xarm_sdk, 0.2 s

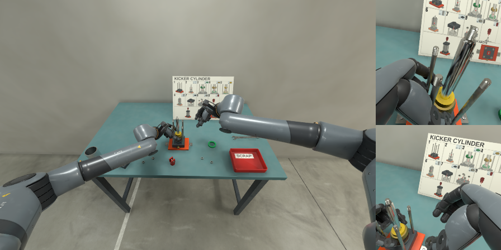R 646 -52 198, 0 51 -86, 100 -5 -3, 36, tips 16 21 124, 26 73 125, 6 73 124, -13 40 66. L 659 62 83, 6 -72 -69, -97 -19 11, 25, tips 17 -19 124, 26 -77 125, 6 -45 63, -14 -43 56. Base. Head 0 42. Camera 135 0 634, 74 0 -67, 0 -100 0
right.set_servo_cartesian([646.4, -52.4, 198.2, -178.2, -30.3, 86.4])
right.set_gripper_position(316)
right.move_thumb(16.4, 20.5, 123.7)
right.move_index(25.9, 72.7, 124.6)
right.move_middle(5.6, 72.7, 124.4)
right.move_ring(-13.1, 40.4, 66.3)
left.set_servo_cartesian([659.3, 61.8, 83.0, 170.8, -45.4, -72.2])
left.set_gripper_position(220)
left.move_thumb(16.7, -19.3, 123.7)
left.move_index(26.2, -76.5, 124.8)
left.move_middle(5.6, -44.8, 63.5)
left.move_ring(-13.6, -42.8, 56.1)
base.move(0.0, 0.0, 0.0)
head.move(0.0, 42.0)

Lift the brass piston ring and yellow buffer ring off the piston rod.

right.set_servo_cartesian([647.3, -58.4, 179.5, -174.0, -39.9, 76.4])
right.set_gripper_position(318)
right.move_thumb(16.5, 21.2, 123.7)
right.move_index(26.0, 72.5, 124.7)
right.move_middle(5.6, 72.6, 124.5)
right.move_ring(-13.3, 40.4, 66.4)
left.set_servo_cartesian([657.4, 62.0, 83.2, 171.1, -45.3, -72.2])
left.set_gripper_position(91)
left.move_thumb(19.4, -31.1, 121.8)
left.move_index(25.2, -62.9, 122.6)
left.move_middle(5.6, -44.8, 63.4)
left.move_ring(-13.5, -42.8, 56.0)
head.move(0.1, 42.0)
